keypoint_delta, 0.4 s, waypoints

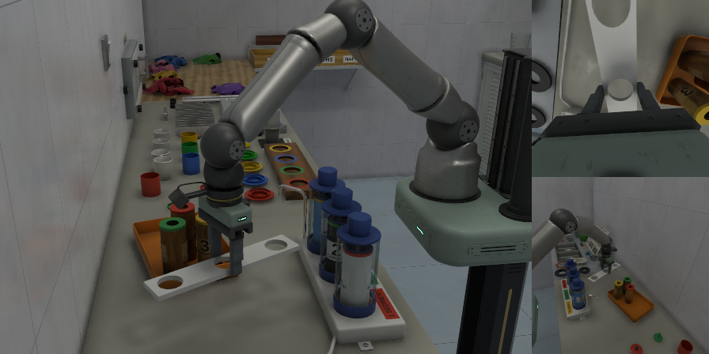R -74 539 935, 0 100 -1, -59 0 81, 57. Base. Camera 660, 0 37 93, 100 0 0

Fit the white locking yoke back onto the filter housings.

R597373546517499536486499469 B500500500
